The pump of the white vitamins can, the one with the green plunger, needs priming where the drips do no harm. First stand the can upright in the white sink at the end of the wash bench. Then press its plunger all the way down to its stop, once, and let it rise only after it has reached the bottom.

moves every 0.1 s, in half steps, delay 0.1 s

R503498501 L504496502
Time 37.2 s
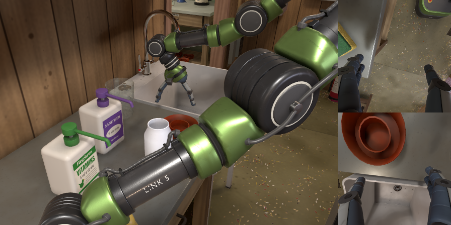C530 R509642512500600500403500525126t500425646i512574647m488574647e571556496 L484643311500600500597500475126t500575645i512426647m488426647e540548345

R499498498498496501500 L500484500504502500500
R493496492496490500500 L493464497509502499500
R485494486493480500500 L484440493518504499500
R479492480491470501500 L480422491522506498500
R476486475489462502500 L479410489527508498500
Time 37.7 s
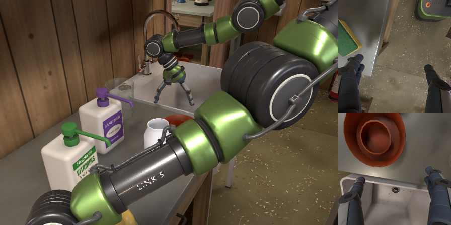C530 R507642510500600497402501518126t500425646i512574647m488574647e568553496 L482637310501600507596501473126t500575645i512426647m488426647e538545343

R475480471488458503500 L479406489528508500500
R477474470486456504500e444426492 L484404489529508501500
R478470471486456504500e461446489 L487404489527508502500
R476468472487456506500e465450488 L491414493523508503500e481438472
R475468473489456509500e482478483 L495428496517508501500e485452479
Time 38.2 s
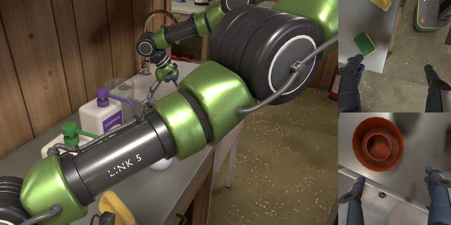C530 R500638503500599488401499486126t500425646i512574647m488574647e558540494 L476617308502596527595507468126t500575645i512426647m488426647e532531335

R470464474488456512500e500504481 L502450499512504500500e493470488
R468462475489458513500 L507472503
R466456474491458517500
R465452472492458519500
R466448471494460520500
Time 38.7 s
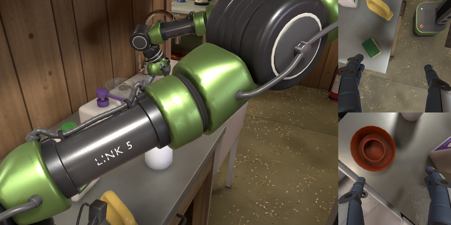C530 R491630497497598480412488455126t500425646i512574647m488574647e558542490 L475610307502594533594510466126t500575645i512426647m488426647e530524332

R470444469495460522500
R473442467496460524500
R474440464496460524500
R473440463497460525500
R475440462497460525500
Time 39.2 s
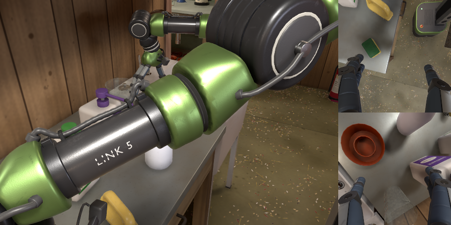C530 R484618490488596474433473431126t500425646i512574647m488574647e565552486 L475610307502594533594510467126t500575645i512426647m488426647e530524332

R474440460497460523500
R472442458499460522500
R469444456499458522500
R469448456499458522500
R467452452501458521500
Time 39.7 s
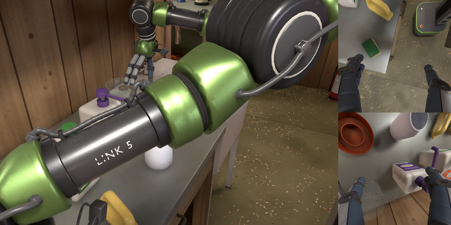C530 R477606480481593468462463415126t500425646i512574647m488574647e568555482 L475610307502594533594510466126t500575645i512426647m488426647e530524332

R467452452502458520500
R463454450502458520500
R460454449501458518500
R460456449501458518500
R461456447504458519500
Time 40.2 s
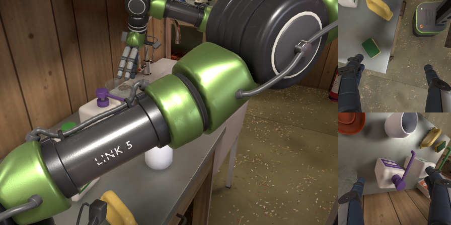C530 R468596469479590462497461408126t500425646i512574647m488574647e566553477 L475610307502594533594510466126t500575645i512426647m488426647e530524332

R461456444505458520500
R461456444505458520500
R463456443502458520500
R465456442502458520500
R468454440503458521500
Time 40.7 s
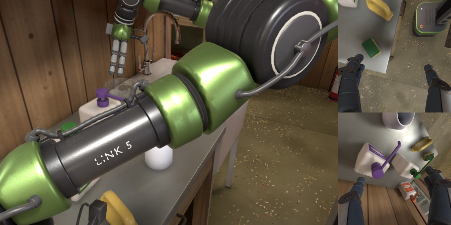C530 R459587457479589459531466411126t500425646i512574647m488574647e562548473 L475610307502594533594510466126t500575645i512426647m488426647e530524332

R470452439505458523500
R473452439503460524500
R475450438503460524500
R477450439501462525500
R480448440501462525500
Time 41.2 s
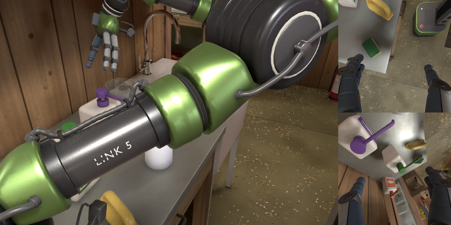C530 R452576443478586455562476425126t500425646i512574647m488574647e559544468 L475610307502594533594510466126t500575645i512426647m488426647e530524332

R483448440501462525500
R483446440502460527500
R484450442502462527500
R483452445503464524500
R486460453502470520500
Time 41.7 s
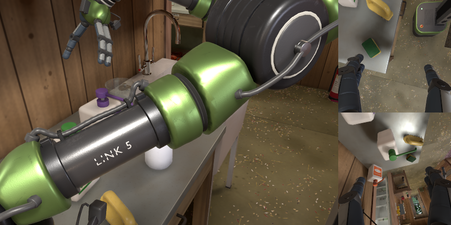C530 R447566429477583450584491447126t500425646i512574647m488574647e558541464 L475610307502594533594510466126t500575645i512426647m488426647e530524332

R487468463502476515500
R494480478502484511500
hold
R502494499
hold
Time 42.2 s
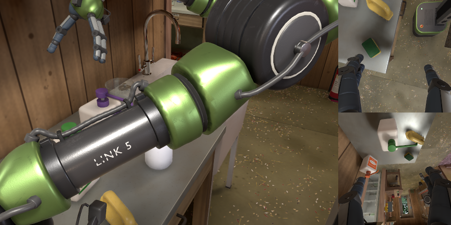C530 R444561422477582448591500459126t500425646i512574647m488574647e556537462 L475610307502594533594510467126t500575645i512426647m488426647e530524332

hold
hold
hold
R505498501
R507498503
